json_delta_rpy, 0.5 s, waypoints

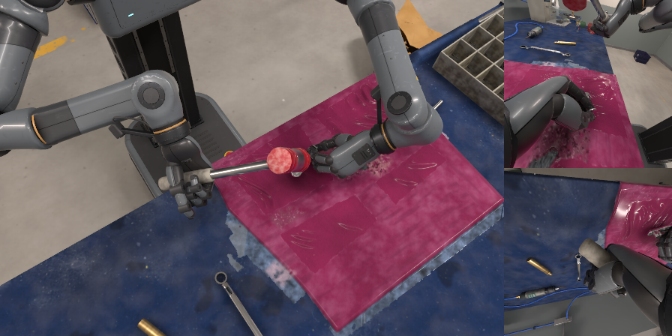R 588 -193 145, 87 -46 -17, 9 49 -87, 0, tips 22 59 110, 25 42 66, 6 41 66, -12 28 58. L 565 123 39, -69 -16 -71, -33 94 11, 0, tips 17 -41 122, 24 -54 124, 6 -53 123, -14 -43 56. Camera 873 -242 862, -38 24 -89, 54 84 0

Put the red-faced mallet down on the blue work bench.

{"right": {"position": {"x": -23.1, "y": -7.0, "z": -6.2}, "rotation": {"roll": 12.1, "pitch": 12.0, "yaw": -13.6}, "thumb": {"thumb_x": 1.5, "thumb_y": 7.3, "thumb_z": -4.7}, "index": {"index_x": 0.0, "index_y": -0.7, "index_z": -6.2}, "middle": {"middle_x": 0.0, "middle_y": 0.1, "middle_z": -4.7}, "ring": {"ring_x": 0.0, "ring_y": -0.1, "ring_z": -0.4}}, "left": {"position": {"x": -0.5, "y": -1.0, "z": -2.5}, "rotation": {"roll": 0.4, "pitch": 0.1, "yaw": -0.1}, "thumb": {"thumb_x": 5.5, "thumb_y": -35.4, "thumb_z": -21.6}, "index": {"index_x": -1.0, "index_y": 11.8, "index_z": -4.9}, "middle": {"middle_x": 0.0, "middle_y": 21.4, "middle_z": -14.6}, "ring": {"ring_x": 0.1, "ring_y": 0.4, "ring_z": 0.0}}}
